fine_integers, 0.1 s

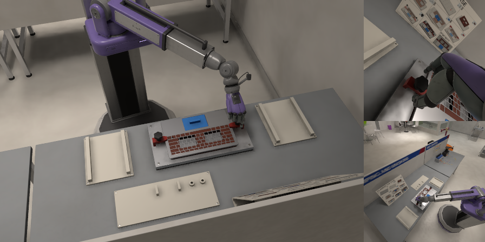R 705 368 87, 1 1 -100, 99 -12 0, 36, tips 15 10 122, 15 85 123, 6 36 86, -9 31 78, -18 32 70. Base. Camera 1583 -179 1283, -62 20 -76, 36 93 -4
70508,36806,8653,-23481,-20813,-165,3609,1483,957,12220,1548,8513,12282,636,3619,8629,-867,3137,7821,-1846,3239,6996,0,0,0

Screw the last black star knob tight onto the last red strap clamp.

70571,36802,9534,-23478,-20812,-165,3592,1426,954,12237,1576,8548,12320,660,3583,8614,-865,3113,7734,-1830,3250,7033,4,-2,-1
